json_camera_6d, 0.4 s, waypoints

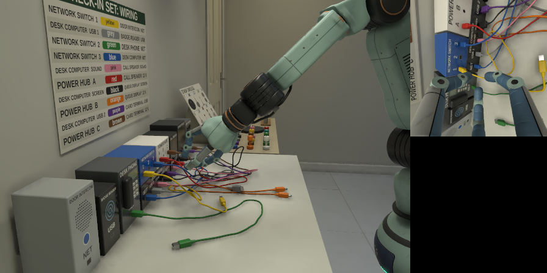R -36 62 844, -65 61 45, 53 79 -31, 27, tips 0 -22 147, 19 11 146, -19 11 146. Base. Camera 381, -1 -98 -22
{"arm": {"position": [-0.036, 0.062, 0.844], "rotation": [0.545, -0.045, 0.837, 0.535, 0.788, -0.306], "gripper": 0.027, "thumb": [0.000, -0.022, 0.147], "index": [0.019, 0.011, 0.146], "middle": [-0.019, 0.011, 0.146]}, "base": [0.000, 0.000, 0.000]}

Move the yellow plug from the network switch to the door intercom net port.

{"arm": {"position": [-0.095, 0.062, 0.847], "rotation": [0.211, -0.198, 0.957, 0.589, 0.808, 0.037], "gripper": 0.027, "thumb": [0.000, -0.022, 0.147], "index": [0.019, 0.011, 0.147], "middle": [-0.019, 0.011, 0.146]}, "base": [0.000, 0.000, 0.000]}
